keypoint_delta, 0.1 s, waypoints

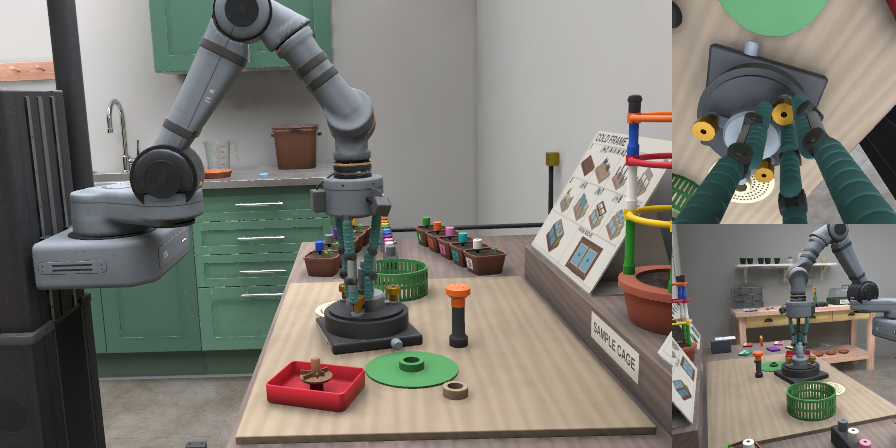R 23 330 1163, 0 100 0, -33 0 -95, 25. Base. Camera 439, -1 18 98, 100 4 0

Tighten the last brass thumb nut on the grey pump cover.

R500500500498500495502500504 B500500500
